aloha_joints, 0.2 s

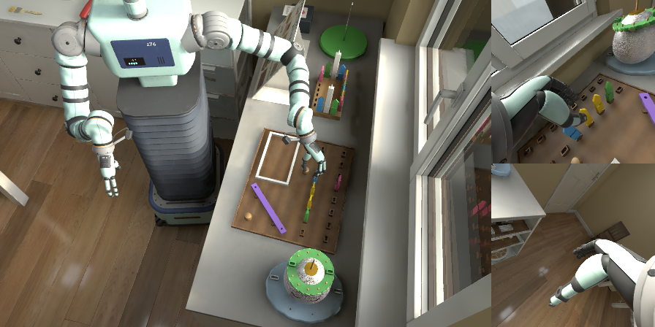R joints 34 12 -23 119 58 -139 89, 456 -100 238, 0 0 -100, 100 0 0, 81, tips 13 -10 103, 18 89 104, 3 90 105. L joints -10 62 10 104 55 -69 93, 414 548 168, 29 -20 -93, -57 -82 0, 27, tips 12 -20 104, 18 -59 105, 3 -59 106. Torso joints 312. Base. Camera 1124 333 1405, -52 -1 -85, 4 100 -3
[-0.168, 1.078, 0.170, 1.814, 0.968, -1.210, 1.623, 0.33, 0.012, -0.020, 0.104, 0.018, -0.059, 0.105, 0.003, -0.059, 0.106, 0.585, 0.217, -0.408, 2.078, 1.011, -2.427, 1.545, 1.00, 0.013, -0.010, 0.103, 0.018, 0.089, 0.104, 0.003, 0.090, 0.105, 0.312, 0.000, 0.000, 0.000]

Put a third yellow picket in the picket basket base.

[0.009, 0.998, 0.076, 1.713, 0.857, -1.338, 1.799, 0.33, 0.012, -0.019, 0.104, 0.018, -0.059, 0.105, 0.003, -0.058, 0.106, 0.585, 0.217, -0.407, 2.078, 1.011, -2.426, 1.545, 1.00, 0.013, -0.010, 0.103, 0.018, 0.089, 0.104, 0.003, 0.090, 0.105, 0.312, 0.000, 0.000, 0.000]
